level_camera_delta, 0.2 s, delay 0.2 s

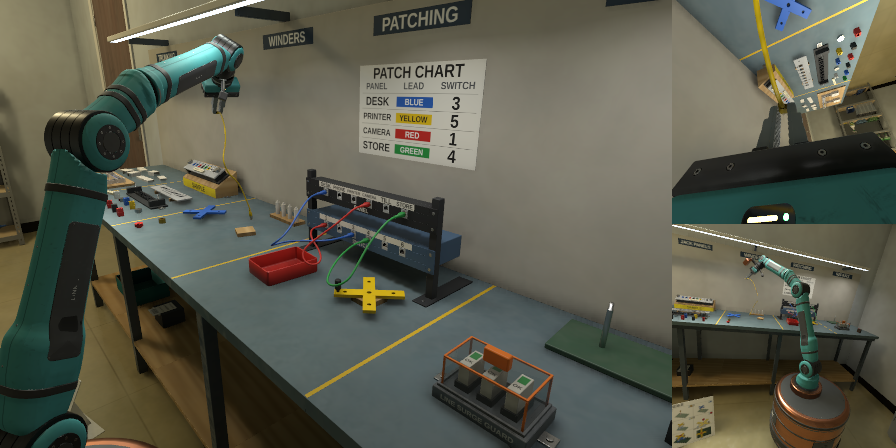R -402 67 1451, -34 74 58, -86 0 -50, 12. Base. Camera 1284, 0 31 95, 100 0 0

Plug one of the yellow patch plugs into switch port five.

R445438431501534500488 B500500500
